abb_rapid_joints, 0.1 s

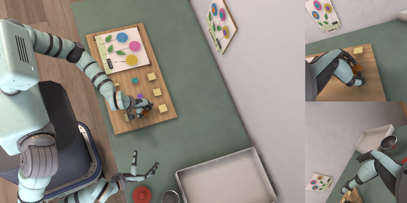R joints -27 25 16 137 56 -33 105, 371 -329 201, 73 68 5, 64 -67 -38, 81, tips 13 -10 103, 18 89 104, 3 90 105. L joints 49 7 -64 84 27 -90 136, 479 -106 28, 16 -42 -89, -94 -35 0, 15, tips 14 -19 90, 15 -57 91, 5 -37 60. Torso joints 279. Base. Camera 181 -541 1465, 22 31 -92, 92 -39 9
T_ROB_R: MoveAbsJ [-27.2,24.9,16.3,136.9,56.3,-33.4,104.6], vmax, fine, tool0;
T_ROB_R: g_MoveTo 80.6;
T_ROB_R: Set_thumb [12.6,-10.3,103.3];
T_ROB_R: Set_index [17.8,89.0,104.3];
T_ROB_R: Set_middle [3.4,89.6,105.3];
T_ROB_L: MoveAbsJ [49.2,7.3,-64.2,84.0,27.2,-89.5,135.8], vmax, fine, tool0;
T_ROB_L: g_MoveTo 14.6;
T_ROB_L: Set_thumb [14.3,-19.3,90.2];
T_ROB_L: Set_index [14.9,-56.5,91.3];
T_ROB_L: Set_middle [5.3,-36.6,59.5];
Set_torso [278.6];
Set_base [0.0,0.0,0.0];

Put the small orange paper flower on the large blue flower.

T_ROB_L: MoveAbsJ [49.2,7.2,-64.0,84.1,27.3,-89.8,135.7], vmax, fine, tool0;
T_ROB_L: g_MoveTo 13.1;
T_ROB_L: Set_thumb [14.0,-19.8,89.8];
T_ROB_L: Set_index [15.1,-54.5,90.7];
T_ROB_L: Set_middle [5.3,-36.6,58.3];
Set_base [-0.1,0.0,0.0];
